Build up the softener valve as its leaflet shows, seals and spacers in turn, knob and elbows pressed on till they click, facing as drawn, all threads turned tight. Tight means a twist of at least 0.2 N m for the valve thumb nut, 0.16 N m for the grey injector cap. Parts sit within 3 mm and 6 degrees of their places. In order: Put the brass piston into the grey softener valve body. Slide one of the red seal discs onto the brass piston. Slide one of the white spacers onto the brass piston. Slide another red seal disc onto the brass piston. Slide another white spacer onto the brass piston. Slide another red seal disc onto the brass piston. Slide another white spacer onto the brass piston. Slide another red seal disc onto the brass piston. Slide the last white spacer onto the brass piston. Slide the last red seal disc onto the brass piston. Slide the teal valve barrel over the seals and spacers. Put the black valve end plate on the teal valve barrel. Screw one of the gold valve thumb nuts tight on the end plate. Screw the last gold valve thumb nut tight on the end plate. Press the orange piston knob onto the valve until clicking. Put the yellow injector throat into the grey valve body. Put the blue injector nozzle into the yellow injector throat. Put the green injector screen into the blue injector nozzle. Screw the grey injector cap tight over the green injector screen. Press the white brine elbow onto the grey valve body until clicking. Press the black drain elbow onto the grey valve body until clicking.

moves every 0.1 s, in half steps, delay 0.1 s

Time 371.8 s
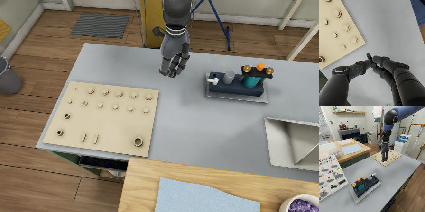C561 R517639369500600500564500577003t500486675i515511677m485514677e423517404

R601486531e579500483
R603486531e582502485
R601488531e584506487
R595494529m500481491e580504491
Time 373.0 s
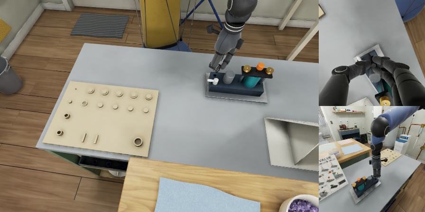C561 R558649381500600500564500577003t500486675i515511677m485513677e458526398

R500504502
hold
hold
hold
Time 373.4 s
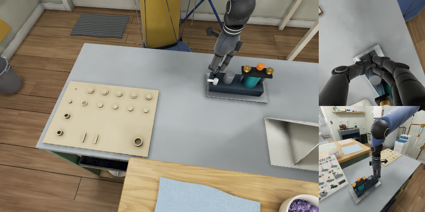C561 R558651381500600500564500577003t500486675i515511677m485513677e457526398

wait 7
R500504502502500498500
R498508500504498496500e492508498
R498510500504498496500e490510498
R500510502504500496500
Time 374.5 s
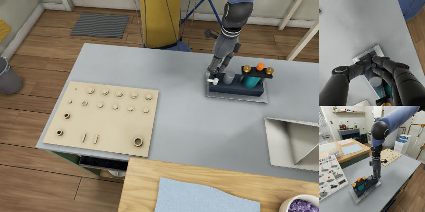C561 R557652380502600502564497577003t500486675i515511677m485513677e456527398

R500512502502500496500
R500510502
R500510502
R502510502500500500500
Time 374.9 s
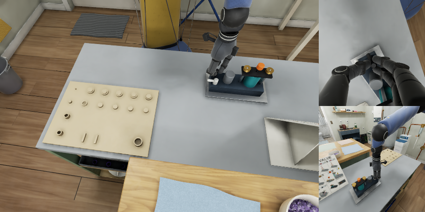C561 R557656380504600503563495577003t500486675i515511677m485513677e454530397

hold
hold
hold
R500502502
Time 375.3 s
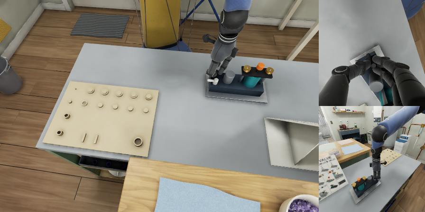C561 R557656380504600503563495577003t500486675i515511677m485513677e454531397

R500508502
R500512502
R500512502
R500516502
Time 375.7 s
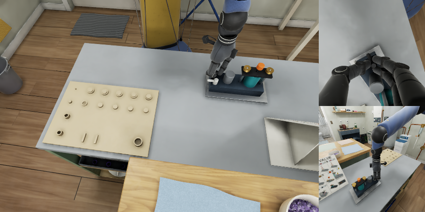C561 R557658380504600503563495577003t500487675i515511677m485513677e454532397

R500518502
R500520502i500485493m500483493
R500518502
R500508502
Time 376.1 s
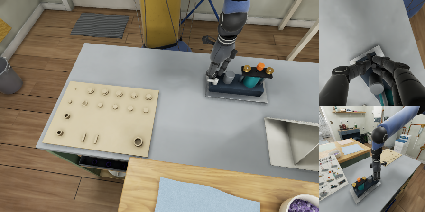C561 R557658380505600503563494577002t500487675i515511677m485514677e455532397

R500502502
R500496502
R500490504
R500490504
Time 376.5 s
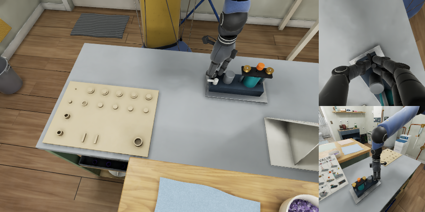C561 R557658380504600504563495577003t500487675i515511677m485514677e454532397

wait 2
R500494502t500510496i500492497m500491497
R500498502t500501500i500500501m500499500
Rt500499500i500501500m500501500
Rt500497500i500503500m500503500
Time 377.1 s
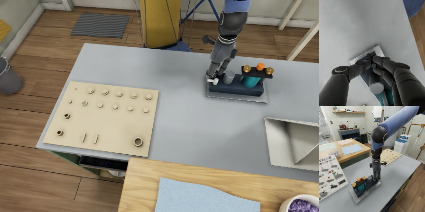C561 R557658380504600503563495577005t500486676i515512678m485515678e454532397

Rt500496499i500504499m500503499
Rt500494500i500508500m500505500
R502486504t500495501i500509501m500505500
R502472504t500496501i500509501m500505500
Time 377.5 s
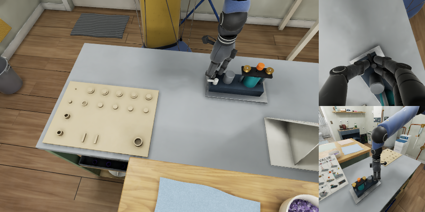C561 R557658380504600503564495577015t500481675i515517677m485519678e454531397

R502458502t500497501i500504501m500503500e500474504
R500454502i500501500m500501500
R502458502i500499500m500499500
R500472502
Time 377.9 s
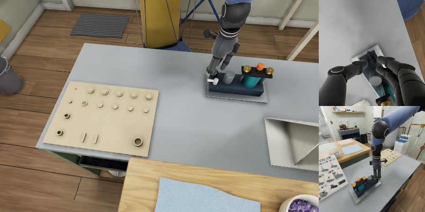C561 R557649380504600503564495577023t500477676i515523678m485523678e453526398

R502484502
R502494502
hold
hold
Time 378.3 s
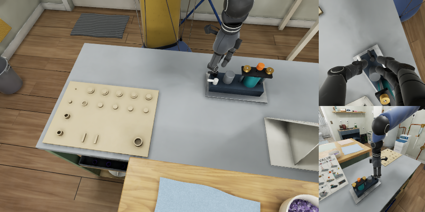C561 R557647380504600503564495577022t500477676i515522678m485522678e453525398

R502480504t500495500i500504500m500505500
R500458504t500487500i500513500m500513500
R498440502500492500500t500479500i500521500m500521500
R494434504498484502500t500474500i500526500m500526500
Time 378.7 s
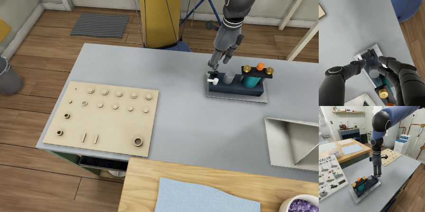C561 R557639380504600503562495579044t500466677i515532678m485532678e451520399

R490442504498476502500t500477500i500523500m500523500e496454512
R488454504498472502500
R488460504498470502500
R488460504498470502500
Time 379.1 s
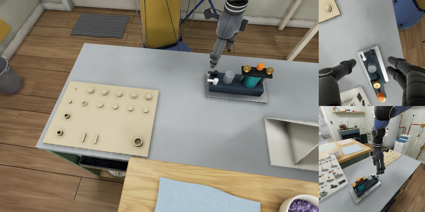C561 R554629381503600502545497589088t500444677i515554678m485554678e450511402

R488460504496470502500
R488460504496470502500
R488462504498472502500
R488466504498474502500
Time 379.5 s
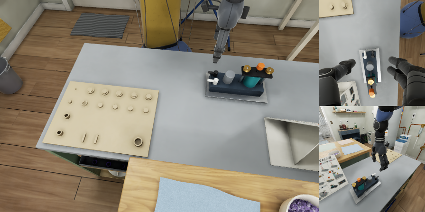C561 R551621381502600500523500597089t500443677i515555678m485555678e448504404

R492474504498480502500
R496482504500488502500
R500490502500494502500
hold
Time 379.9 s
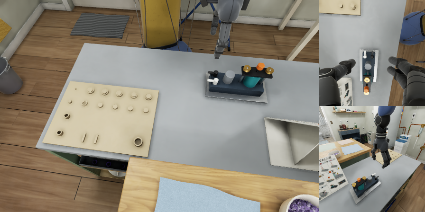C561 R550617381501600499512501599089t500443677i515555678m485555678e447501406

hold
hold
hold
hold
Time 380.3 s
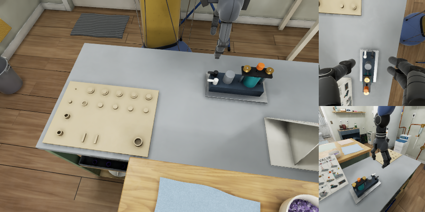C561 R550617381500600499512501599089t500443677i515555678m485555678e447501406

hold
hold
hold
hold
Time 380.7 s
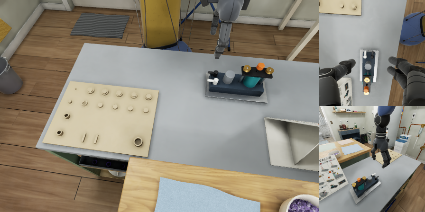C561 R550617381500600499512501599089t500443677i515555678m485555678e447501406

done
